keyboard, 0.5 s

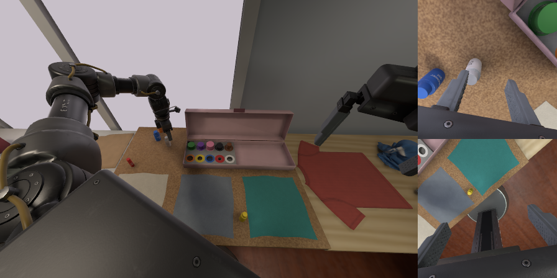R 255 183 143, 0 100 0, 87 0 -50, 110. L -226 557 550, 1 100 0, 46 -1 -89, 53. Base. Head 30 47. Camera 1462, 0 73 68, 100 0 0

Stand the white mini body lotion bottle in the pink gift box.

L> a17 f50 w9 q1
